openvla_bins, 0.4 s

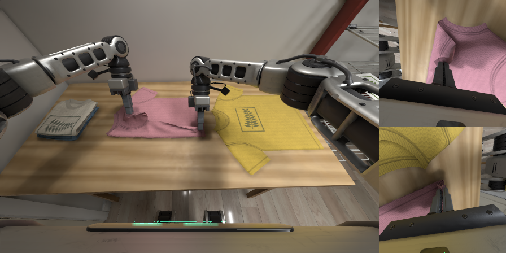R 41 -2 523, 1 93 37, 2 37 -93, 4. L -230 -62 519, 1 88 47, -2 -47 88, 2. Base. Head 0 54. Camera 1283, 0 -58 -81

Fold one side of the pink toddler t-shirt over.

128 129 139 122 128 129 9 128 133 164 122 128 128 7 128 128 128 128 128
